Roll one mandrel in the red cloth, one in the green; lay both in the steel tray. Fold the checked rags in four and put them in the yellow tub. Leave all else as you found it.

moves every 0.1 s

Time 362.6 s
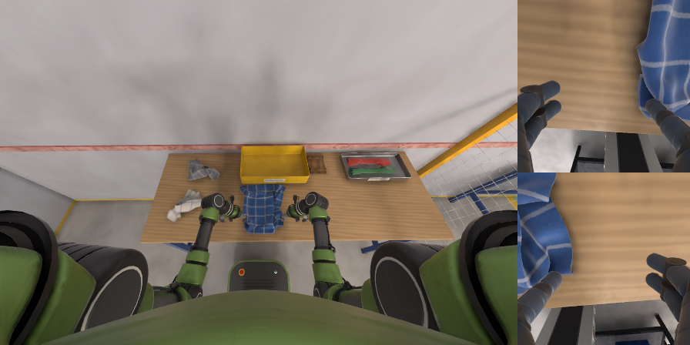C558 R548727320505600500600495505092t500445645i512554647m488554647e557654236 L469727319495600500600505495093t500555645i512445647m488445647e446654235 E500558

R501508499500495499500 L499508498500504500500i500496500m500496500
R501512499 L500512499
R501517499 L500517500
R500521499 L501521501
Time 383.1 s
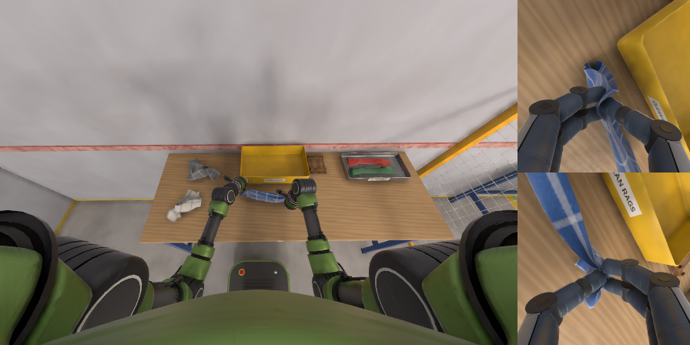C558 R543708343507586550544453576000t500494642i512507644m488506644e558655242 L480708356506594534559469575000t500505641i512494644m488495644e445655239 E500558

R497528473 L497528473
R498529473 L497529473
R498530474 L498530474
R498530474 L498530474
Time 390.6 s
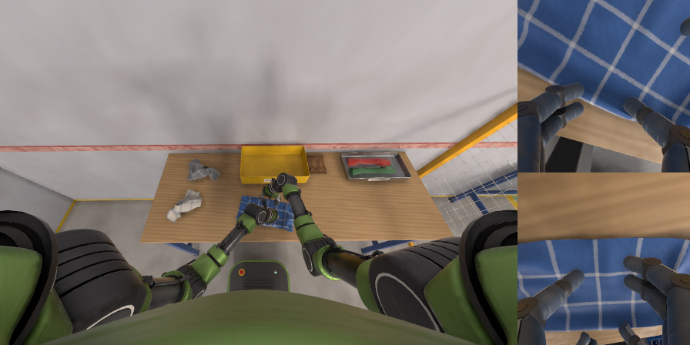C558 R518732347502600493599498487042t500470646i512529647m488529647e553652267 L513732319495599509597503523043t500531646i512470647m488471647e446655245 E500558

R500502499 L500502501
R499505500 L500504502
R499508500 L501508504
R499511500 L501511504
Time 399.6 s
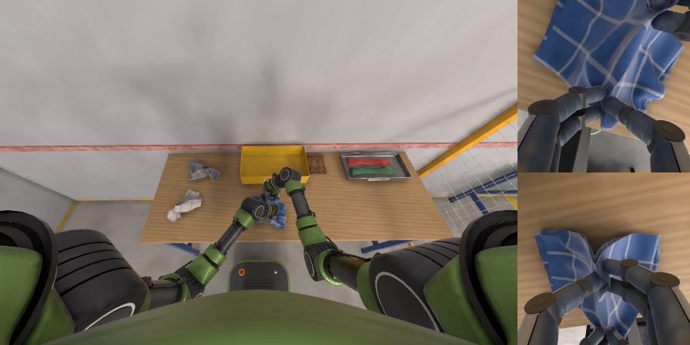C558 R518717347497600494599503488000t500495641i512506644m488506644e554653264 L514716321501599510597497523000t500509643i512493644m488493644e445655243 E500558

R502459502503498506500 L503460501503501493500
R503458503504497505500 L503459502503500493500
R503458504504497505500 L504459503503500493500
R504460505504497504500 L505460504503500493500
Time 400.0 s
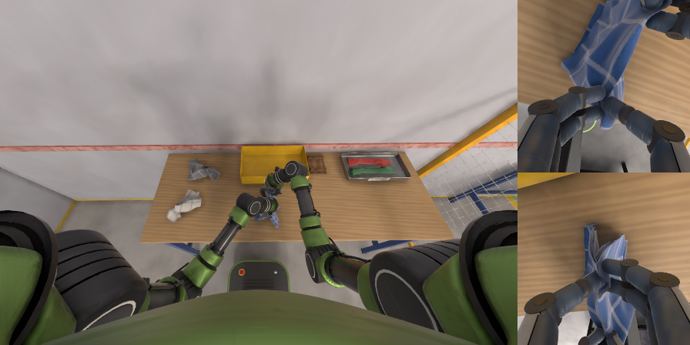C558 R519702349491600499599509491000t500495641i512506644m488506644e555653262 L515702323509599514597488522000t500509643i512493644m488493644e443655240 E500558

R504461507505498503500 L507461506503501494500
R505462511505498503500 L508463510503501494500
R506462516505498503500 L509463515503500495500
R507463521505499503500 L510464520503500495500
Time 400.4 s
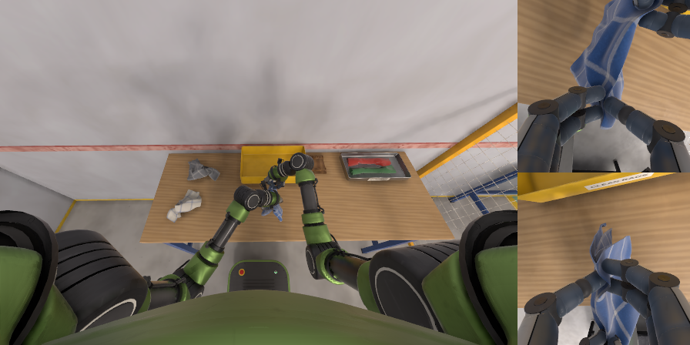C558 R520690353487599505599513494000t500495641i512506644m488506644e555653265 L518689327516597518596480521000t500509643i512493644m488493644e445655242 E500558

R508465524506499502500 L512466523503500495500
R509467525506499501500 L513468524504500496500
R508471524506499501500 L512472523504500496500
R507477520505500500500 L510477519
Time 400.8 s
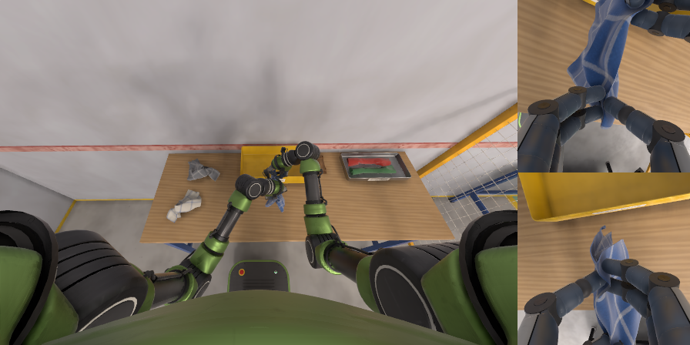C558 R523679361485598511599515496000t500495641i512506644m488506644e555651271 L522679335521595522595474520000t500509642i512493644m488493644e449655249 E500558

R505483515504500500500 L507483514502500498500
R503490509 L504490508
Lm500517491
Lt500477486
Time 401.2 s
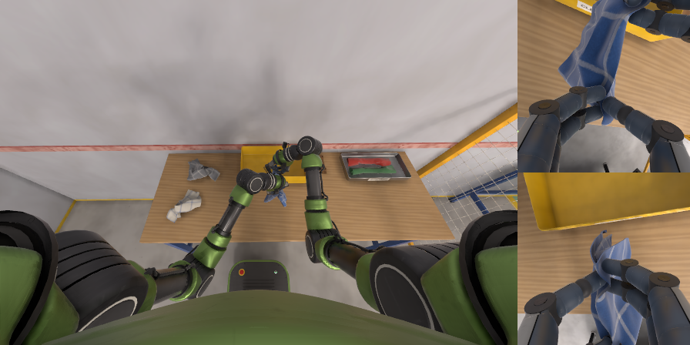C558 R524676365485598513599515497000t500495641i512506644m488506644e555650275 L524676339522595523594473520000t500507642i512493645m488493644e451654252 E500558

hold
hold
hold
hold
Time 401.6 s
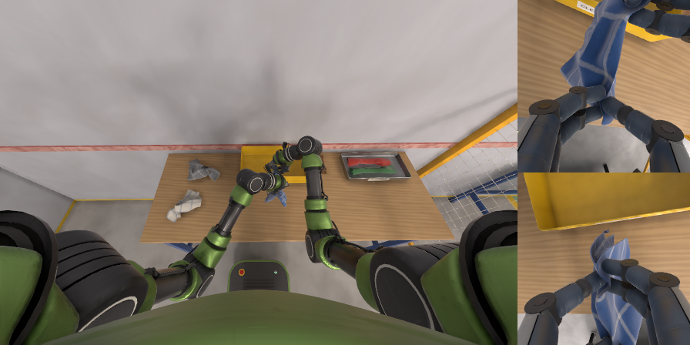C558 R524676365485598513599515497000t500495641i512506644m488506644e555650275 L524676339522595523594473520000t500507642i512493645m488493644e452655253 E500558

hold
hold
hold
hold
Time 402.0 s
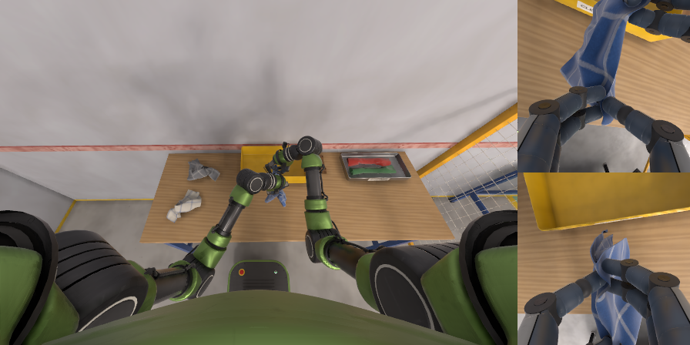C558 R524676365485598513599515497000t500495641i512506644m488506644e555650275 L524676339522595523594473520000t500507642i512493645m488493644e452655253 E500558

hold
hold
hold
hold
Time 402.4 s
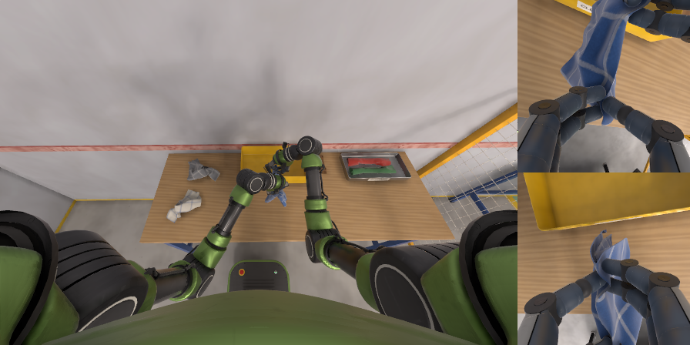C558 R524676365485598513599515497000t500495641i512506644m488506644e555650275 L524676339522595523594473520000t500507642i512493645m488493644e452655253 E500558

hold
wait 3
B501499500
B506496500
B515489500
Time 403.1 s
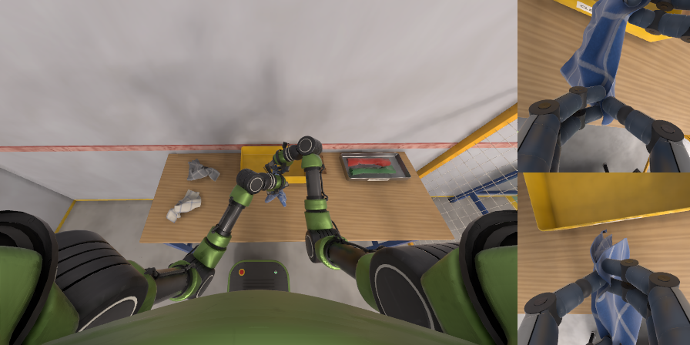C558 R524675365485598514599515497000t500495641i512506644m488506644e556650276 L524675339522595523594473520000t500507642i512493645m488493644e452655254 E500558

B526481500
L504501503 B535474500
B542469500
B547465500
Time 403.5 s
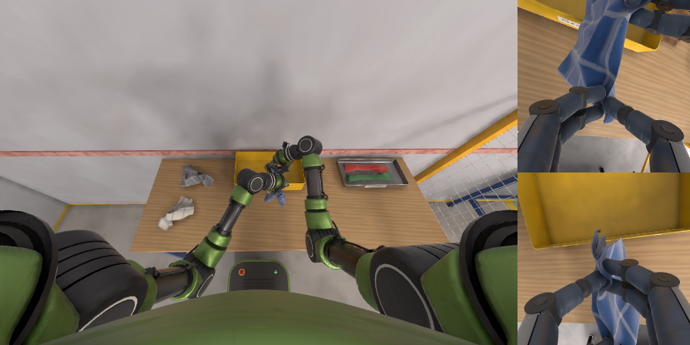C558 R525675366485598514599515497000t500495641i512506644m488506644e557650276 L525675340522595523594473520000t500507642i512493645m488493644e453655254 E500558

B551463500
B551463500
B550464500
B546466500
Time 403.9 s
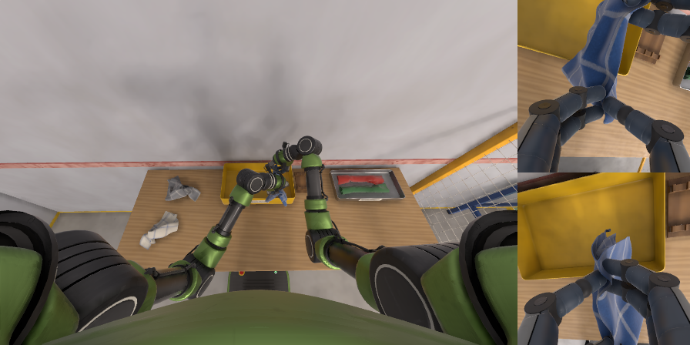C558 R524676365485598513599515497000t500495641i512506644m488506644e555650274 L524676338522595523594473520000t500507642i512493645m488493644e451654252 E500558

B541470500
B533476500
B525482500
B515489500
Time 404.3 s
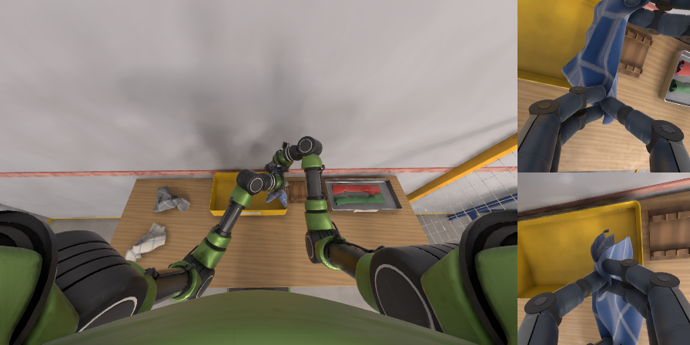C558 R523676364485598513599516497000t500495641i512506644m488506644e554650272 L523676337522595522594474520000t500507642i512493645m488493644e450654250 E500558

hold
hold
hold
hold
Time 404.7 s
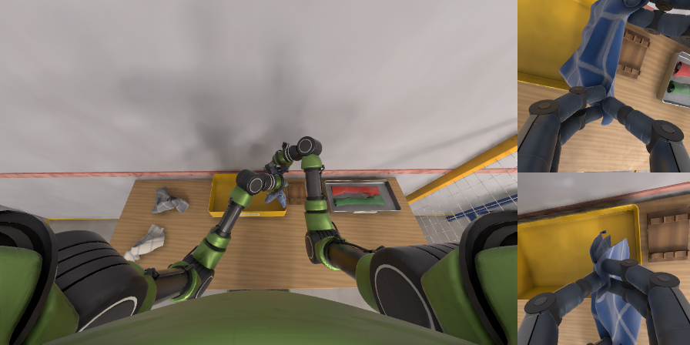C558 R524675365485598514599515497000t500495641i512506644m488506644e556650275 L524675338522595523594473520000t500507642i512493645m488493644e452655253 E500558

hold
R502501503
hold
hold
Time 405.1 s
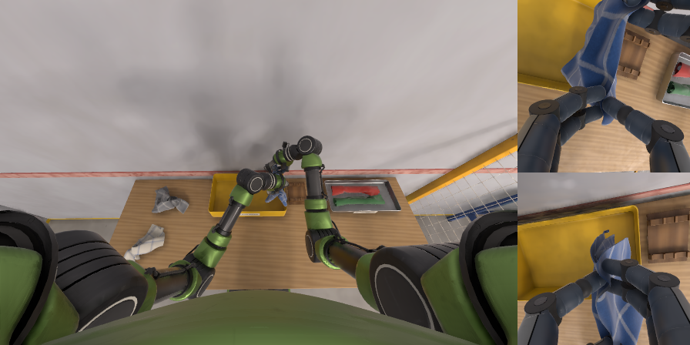C558 R524676365485598513599515497000t500495641i512506644m488506644e555650275 L524676339522595523594473520000t500507642i512493645m488493644e452654253 E500558

hold
hold
hold
hold
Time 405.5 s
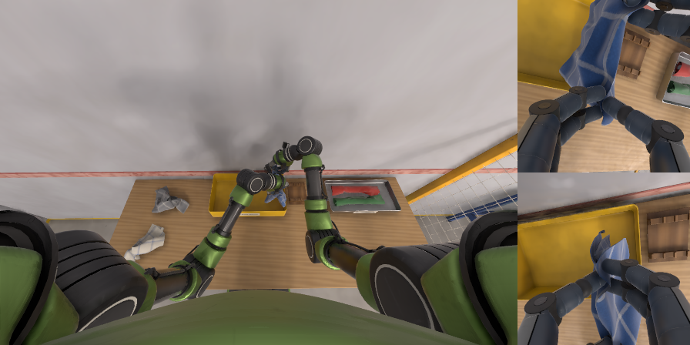C558 R524675365485598513599515497000t500495641i512506644m488506644e556650275 L524675339522595523594473520000t500507642i512493645m488493644e452655253 E500558

R500500500
hold
hold
hold
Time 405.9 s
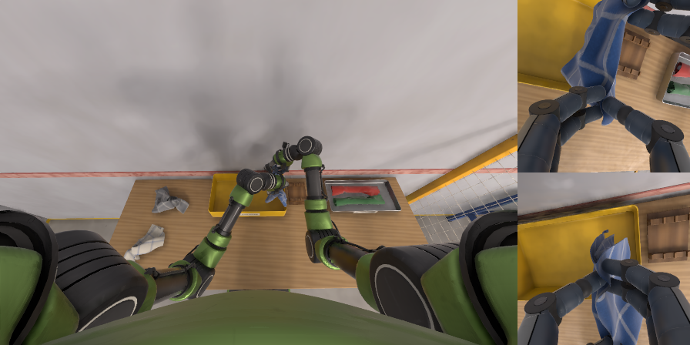C558 R524676365485598513599515497000t500495641i512506644m488506644e555650274 L524676339522595523594473520000t500507642i512493645m488493644e451654252 E500558

hold
hold
hold
R505499501 L505500500
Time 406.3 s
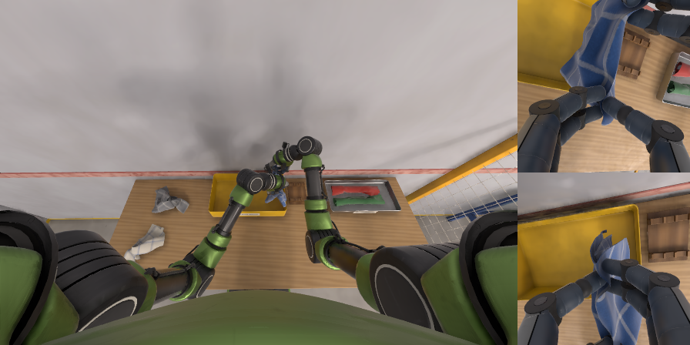C558 R524676365485598513599515497000t500495641i512506644m488506644e555650275 L524675339522595523594473520000t500507642i512493645m488493644e452655253 E500558

R511499502 L511499502
R520499503 L519499503500500499500
R526500505500500499500 L526500504500500498500
R532500506 L531500505
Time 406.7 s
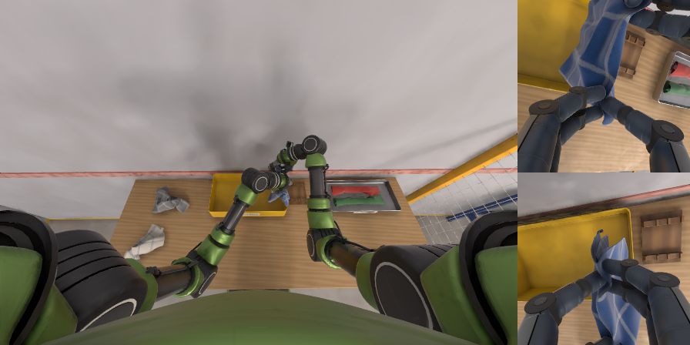C558 R530675366485598514599515497000t500495641i512506644m488506644e557650276 L530676340523595523594472520000t500507642i512493645m488493644e454654256 E500558

R534501506 L534500506500500497500
R535501506500500499500 L535501505500500497500
R536501505 L536502504500500496500
R538504504500500498500 L538505504500500496500
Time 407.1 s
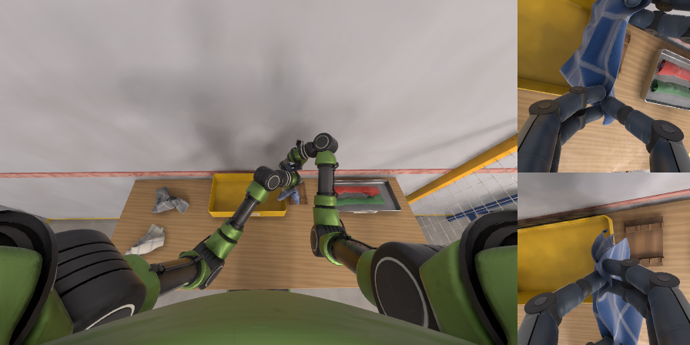C558 R542676368486598513599514497000t500495641i512506644m488506644e560649278 L542676342526594522593470520000t500507642i512493645m488493644e459653261 E500558

R538509503 L538509503500500496500
R534515503 L534514502499500496500
R527520502500500498500 L526520501499500495500
R513527501500500497500 L512527500498500494500
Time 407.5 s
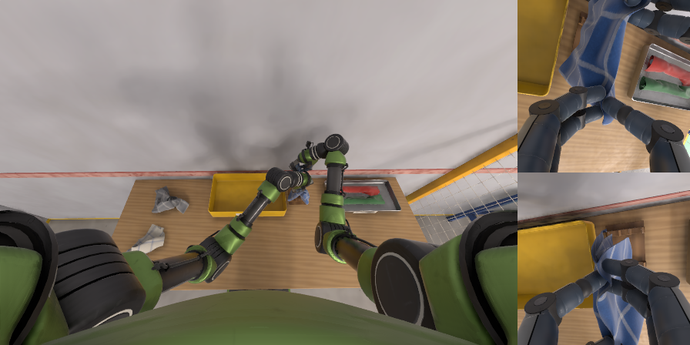C558 R554681370488598513599513497000t500495641i512506644m488506644e563649279 L554681344530593521592466520000t500507642i512493645m488493644e464651265 E500558

R499531500501500496500 L499532500498500493500
R487529499501500495500 L486530499499500493500
R479523499501500495500 L479525499499500493500
R473517498500500495500 L472518498499500495500
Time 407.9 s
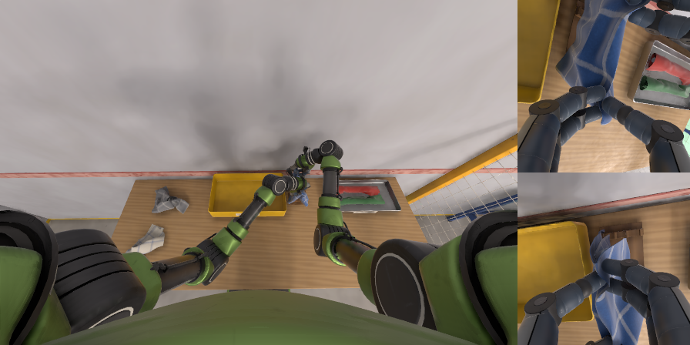C558 R552691370492599513600508497000t500495641i512506644m488506644e562649277 L552691344537591519589459521000t500507642i512493645m488493644e461652262 E500558

R467513499500500495500 L467513499499500495500
R462510499499500495500 L462511498
R459509499499500496500 L458509499500501496500
R458509499499500496500 L457509499500501497500
